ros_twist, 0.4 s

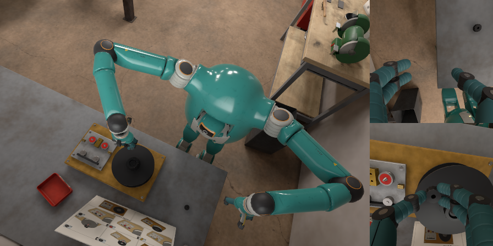R 398 -313 189, -1 1 -100, -25 97 1, 15, tips 0 -15 145, 12 16 146, -12 17 146. L 413 243 216, 1 0 -100, -3 -100 0, 62, tips 0 40 146, 12 -39 146, -12 -39 147. Base. Camera 612 -41 1103, -44 -9 -89, -46 88 14

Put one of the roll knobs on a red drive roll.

right_twist: {linear: {x: 0.047, y: -0.232, z: -0.050}, angular: {x: 0.01, y: 0.00, z: 0.87}}
right_gripper: {position: 0.000}
right_thumb: {thumb_x: 0.000, thumb_y: 0.000, thumb_z: 0.000}
right_index: {index_x: 0.000, index_y: 0.000, index_z: 0.000}
right_middle: {middle_x: 0.000, middle_y: 0.000, middle_z: 0.000}
left_twist: {linear: {x: 0.000, y: 0.000, z: 0.000}, angular: {x: 0.00, y: 0.00, z: 0.00}}
left_gripper: {position: 0.062}
left_thumb: {thumb_x: 0.000, thumb_y: 0.000, thumb_z: 0.000}
left_index: {index_x: 0.000, index_y: 0.000, index_z: 0.000}
left_middle: {middle_x: 0.000, middle_y: 0.000, middle_z: 0.000}
cmd_vel: {linear: {x: 0.000, y: 0.000}, angular: {z: 0.000}}
